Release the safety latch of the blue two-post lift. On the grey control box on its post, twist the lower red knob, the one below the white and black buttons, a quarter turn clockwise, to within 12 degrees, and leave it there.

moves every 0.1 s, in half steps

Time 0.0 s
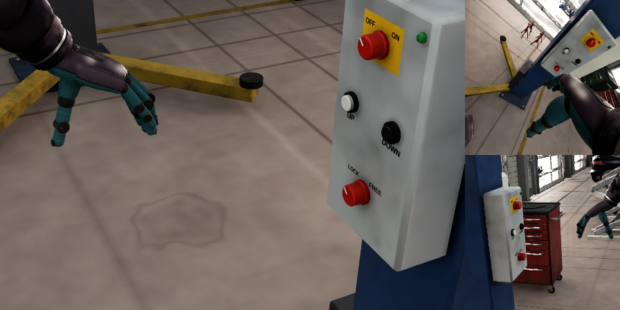C532 R458620455500600500589500545096t515488623i521606624m504606625r487607622l472604602e373543497

Rt500501500i500499500m500499500r500499500l500499500
R516504508497510500500t500512501i500488501m500488500r500488500l500491505
R544510521492524499500t500512501i500486501l500492504
R572516533489536498500t500514501i500487500m500488500r500489500
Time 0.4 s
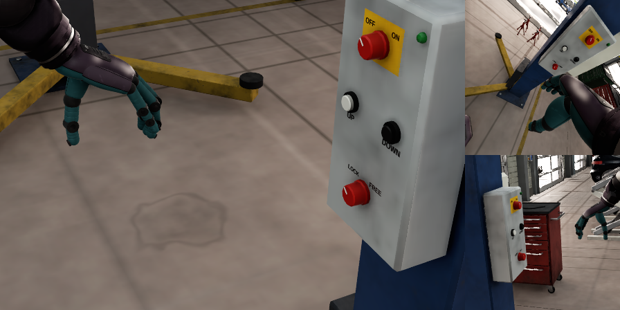C532 R461622457500600498593501538080t515499624i521593625m504595625r487595622l472596607e373543497

R586520539487544495500t500513500i500488500m500488500r500488500l501489503
R594524539489546488500t500513500i500488500m500488500r500488500l500487502
R594528539490546482500t500511500i500494500m500488500r500489500l500489501
R593532535492542474500t500504500i500495500m500495500r500495500
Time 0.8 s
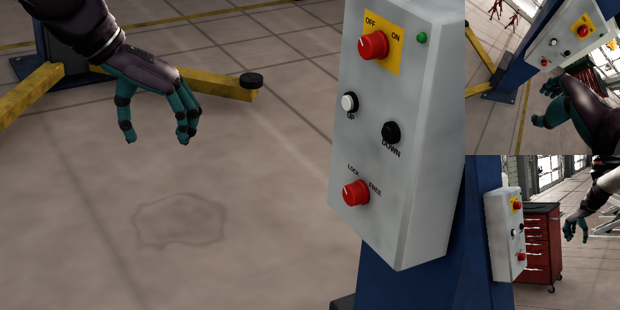C532 R477626463504600491599497513052t515514625i521581625m504581625r488582622l473580610e374543498

R592536533494540470500t500503500i500496500m500495500r500495500
R588538528496536463500i500498500m500499500
R584542526500532461500t501513498i500493499m500495499
R581544521500528458500t500505500i500497500m500498500
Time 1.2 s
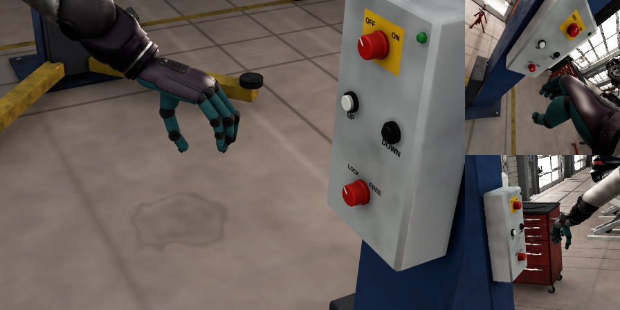C532 R492632468521597487597478493039t516521624i521575625m504577625r488578622l473580610e380544496

R580546517502528457500t500498500i500501500m500499500
R577548512503526456500e572526439
R573548507508522455500m500501500e578536423
R570546502511516453500e578546409
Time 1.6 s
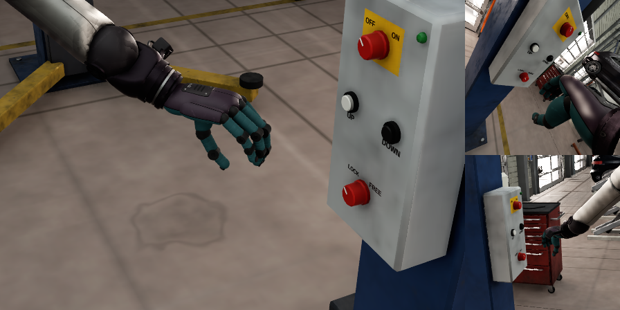C532 R506640469542590485587456479045t515517624i521577625m504577625r488578622l473580610e391548487

R564544497515510452500e577558397
R559540493518504453500e569570390
R552538490521500453500
R547536487524496454500
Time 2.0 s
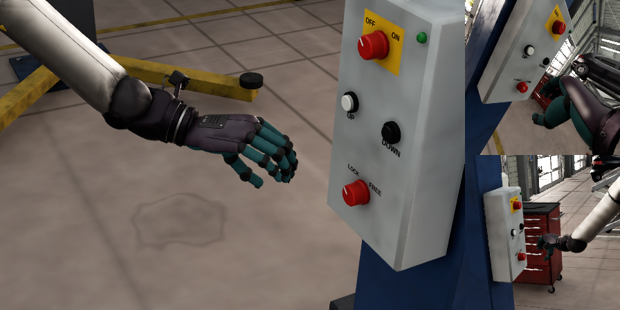C532 R517647469563577493573438471046t515516624i521577625m504577625r488578622l473580610e403558470

R540532484525492456500
R535530480526488457500
R531530481526486457500
R528528480524484458500
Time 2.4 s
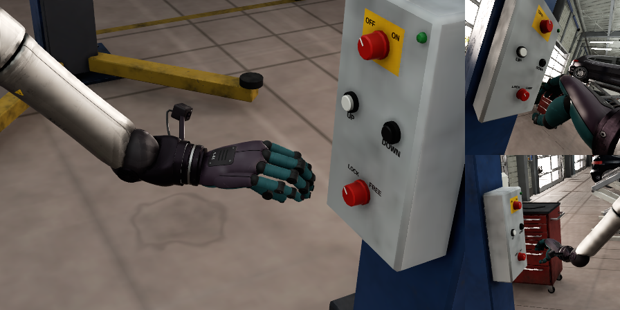C532 R524651466580560508559427465046t515516624i521577625m504577625r488578622l473580610e410574453

R526528482524484458500
R526526482526482460500e517620424
R525524483526482460500
R523522484526482460500
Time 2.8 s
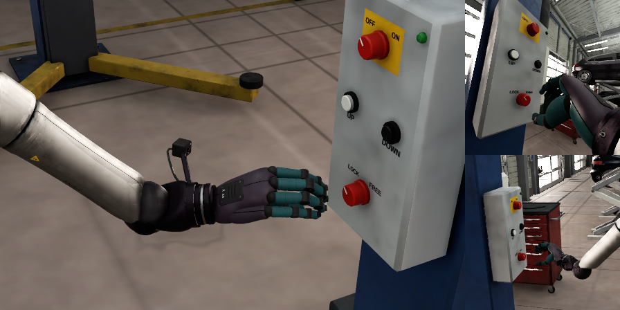C532 R530655464589539523545421459046t515516624i521577625m504577625r488578622l473580610e414593440

R521520488523480459500
R521518492523480459500
R519516496524478461500
R516514498522480465500
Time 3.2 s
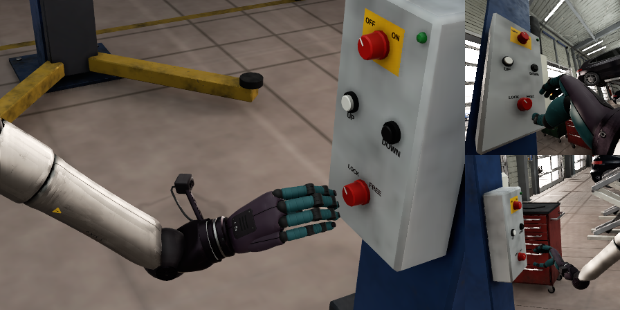C532 R534657463592514537532418452046t515516624i521577625m504577625r488578622l473580610e418611435

R513510501518482470500
R507506503511486478500
hold
hold
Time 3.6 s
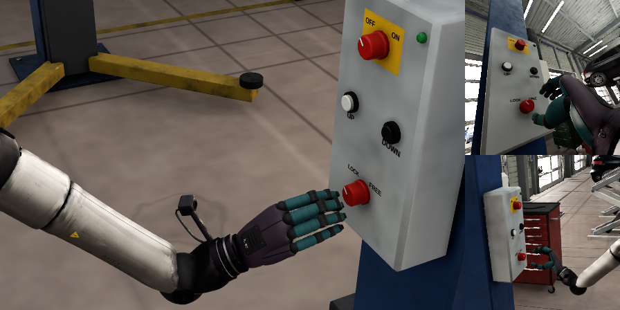C532 R535657463589501545526418449046t515516624i521577625m504577625r488578622l473580610e422621436

hold
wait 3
R497496500
R496494501
hold
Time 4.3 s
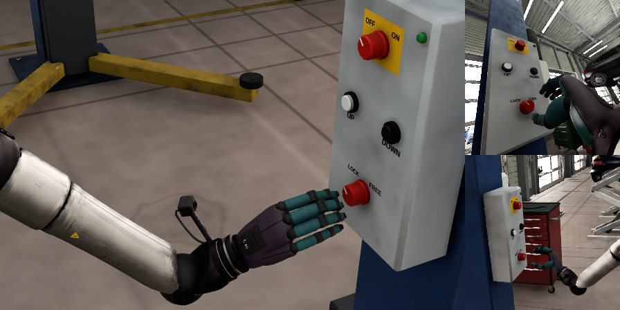C532 R535657463589500545526418449046t515516624i521577625m504577625r488578622l473580610e422621436

hold
hold
R501498504
R514496517
R531492530
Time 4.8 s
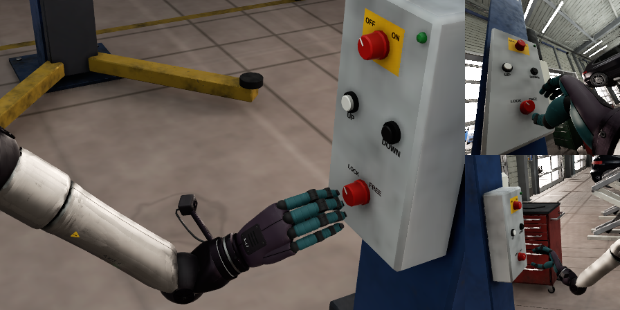C532 R536657464589500545526418449046t515516624i521577625m504577625r488578622l473580610e422621436

R543492536
R547494535
R538496527
R528496519t500506500i500494500m500494500r500494500l500496500
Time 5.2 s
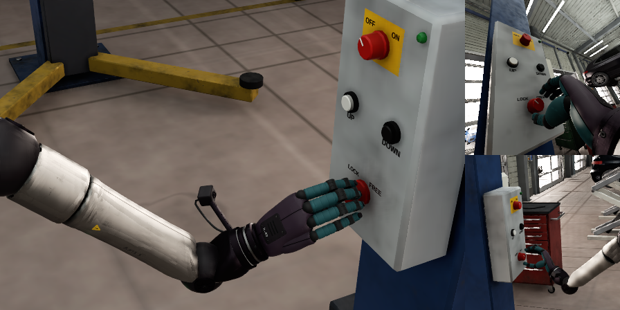C532 R543656469589500545526418449046t515516624i521577625m504577625r488578622l473580610e428623441

R515496511t500512500i500488500m500488500r500488500l500490500
R507496507t500512500i500488500m500488500r500488500l500490500
Rt500502500i500499500m500499500r500495500e499508498
Rt501514496i500496498m500499498
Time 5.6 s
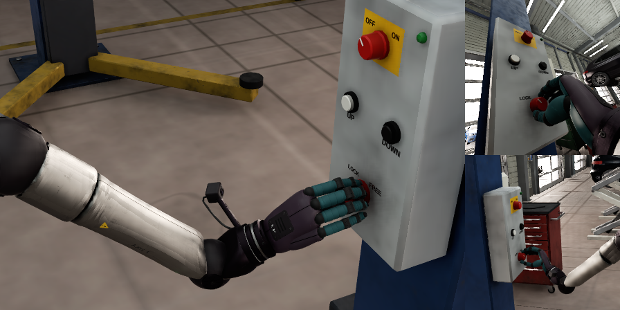C532 R545656470589500545526418449031t515522625i521568626m504568626r488566622l473570610e429624442

Rt503530490i499488496m500495497
Rt504538484i499482494m500491496
Rt504535485
Rt504537484i499479493m501488496r500497500l500497500
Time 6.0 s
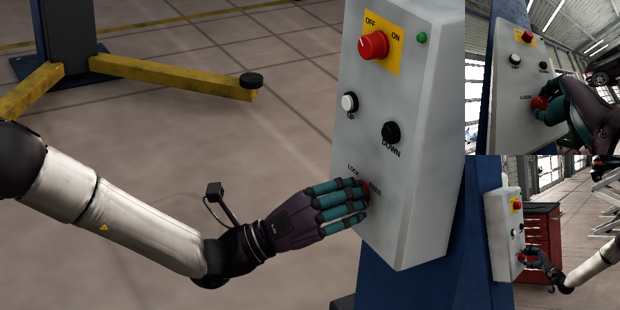C532 R545656471589501545526418449027t515526624i521568625m503569624r487567622l473569610e429625442

R499494498513500505500t504536485
R499494498537500518500
R500494497566500532500
R500494497593502545500
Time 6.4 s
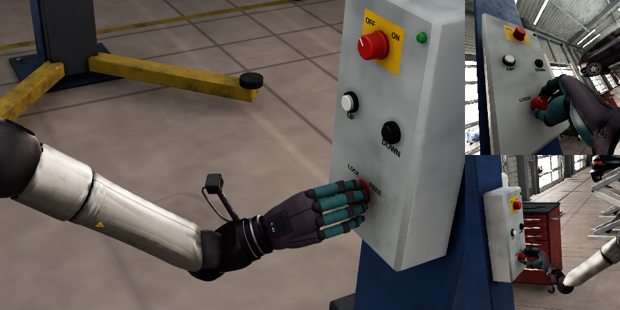C532 R545656471589500545532430436027t516526624i520568625m504569625r487564622l473566610e427623440

R500494497611502554500
R500494497623502560500e454458469
R500496497626500561500
R500496497626500561500
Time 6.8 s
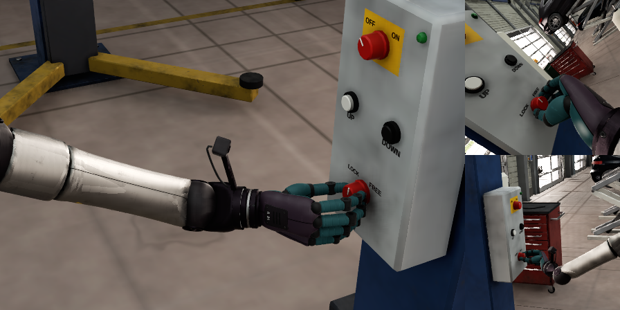C532 R546656470590500545545495411027t516526624i520568625m504568625r487564622l473566610e420617436

R499496498614500554500
R500496500597500547500t503536485i500481494m501489497
R500496500570500534500
R500496500541500520500
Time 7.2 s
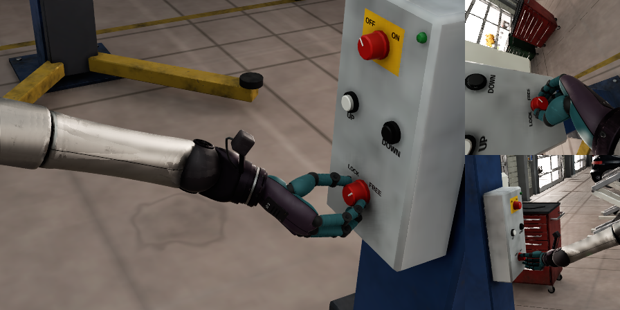C532 R546656470589500545537556426027t515526624i521568625m504569625r487564622l473566610e416606436

Rt503534486m500488496
hold
hold
Rt506533487i499482495
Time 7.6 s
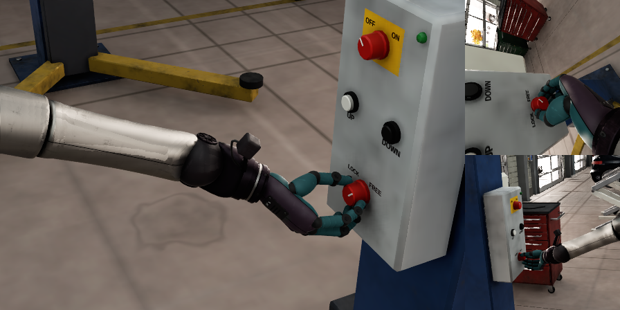C532 R546656470589500545535563431027t513526624i521568625m504570625r487564622l473566610e416603436

Rt504525491i499486496m501491497
R497498500t501509498i500495499m500497499
R494498499t500499500i500501500m500501500r500501500l500501500
R493498497t500497500i500503500m500503500r500504500l500504500
R488498496t500496500i500505500m500505500r500506500l500506500
R474498491t501483500i500517500m500515500r500513500l499519500
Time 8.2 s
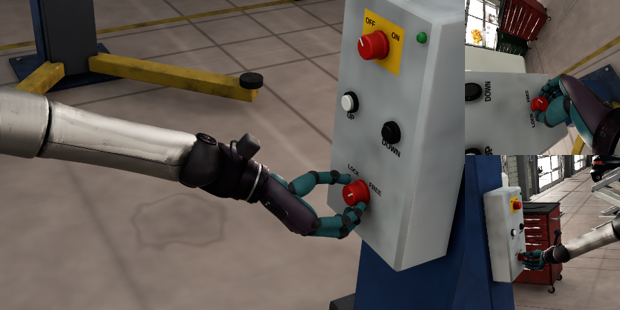C532 R545656470589500545535563431034t513523624i521571625m504573625r487568622l473570610e415603436

R459498483t502485500i500512500m500511500r500512500l500516500
R436498472t502491500m500506500r500512500
R417496463t501499500r500508500
R410496458
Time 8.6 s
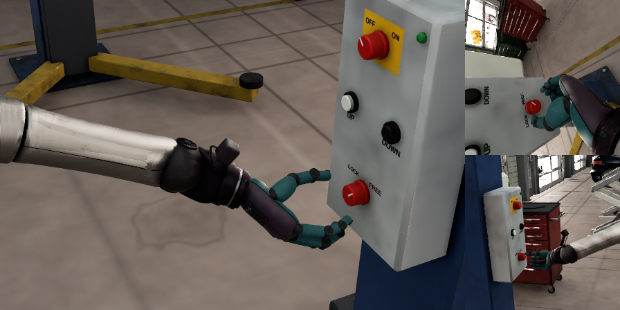C532 R537656465589500545535563431059t515509624i522583625m504584626r487582622l472586610e408602431

R411498460
R427498469
R444498476
R466498487
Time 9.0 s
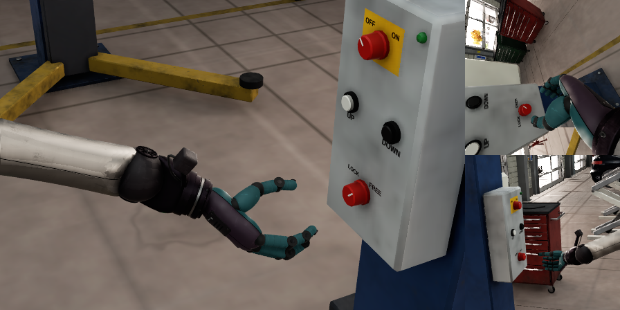C532 R524656459589500545535563431058t515510624i522583625m504584626r487584622l472586610e395602426

hold
hold
hold
hold
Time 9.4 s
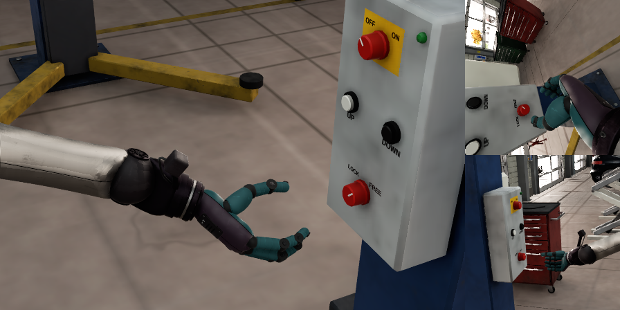C532 R522656458589500545535563431058t515510624i522583625m504584626r487584622l472586610e393602425

hold
hold
hold
R498498501
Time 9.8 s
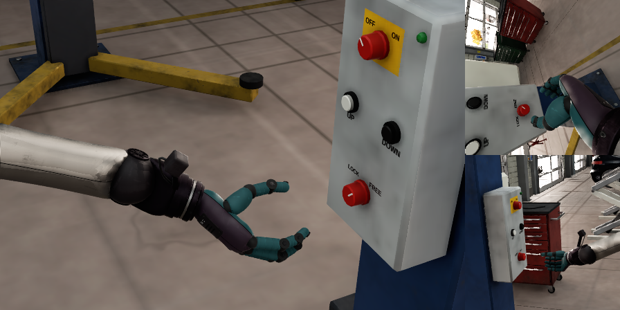C532 R522656458589500545535563431058t515510624i522583625m504584626r487584622l472586610e393602425

hold
hold
hold
hold
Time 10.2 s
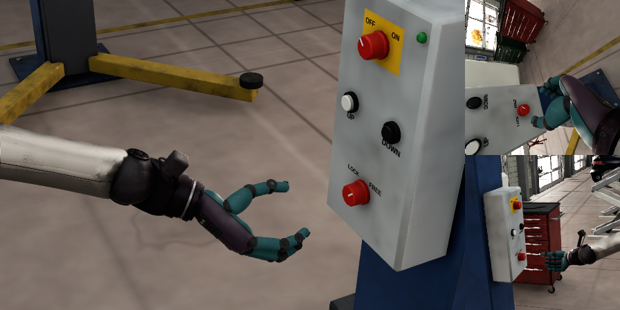C532 R522656458589500545535563431058t515510624i522583625m504584626r487584622l472586610e393602425

done
